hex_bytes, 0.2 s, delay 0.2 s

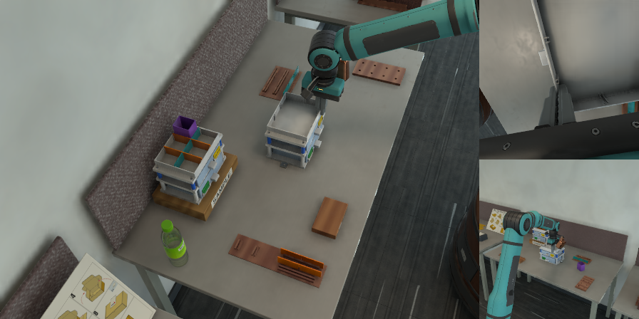R 157 1099 1039, 0 100 0, -91 0 42, 2. Camera 1860, -6 78 62, 100 8 0

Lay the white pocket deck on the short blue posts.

7FB7FE802808808802D26
